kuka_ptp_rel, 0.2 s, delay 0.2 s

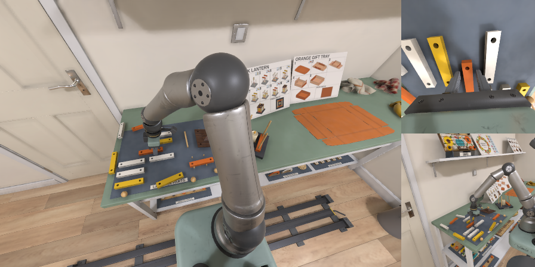R joints -13 23 21 113 1 40 121, 435 270 24, 0 18 -98, -100 0 0, 37. Torso joints 380. Base. Camera 9 133 588, 64 -15 -75, -22 -98 0

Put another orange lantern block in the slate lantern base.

PTP_REL {A1 -1.97, A2 0.98, A3 -0.17, A4 -1.97, A5 -0.56, A6 0.83, A7 1.58}
